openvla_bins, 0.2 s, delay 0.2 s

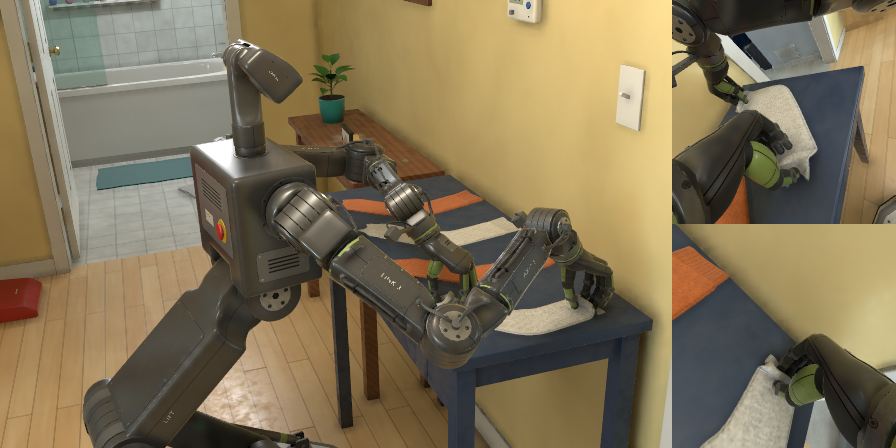R 487 153 1518, 7 92 39, 89 -24 39, 10, tips 15 33 124, 21 57 125, 4 59 125, -12 55 122, -28 60 110. L 236 156 1547, 7 93 36, -88 -11 46, 27, tips 15 -16 125, 21 -57 125, 4 -58 125, -12 -58 122, -28 -58 109. Base. Camera 896, -5 -92 -38

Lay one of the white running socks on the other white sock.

127 128 128 128 128 128 1 128 131 128 128 124 127 128 125 128 128 127 128 128 125 128 129 128 128 128 128 128 49 128 128 128 128 130 128 128 130 128 128 130 128 128 130 128 128 128 128
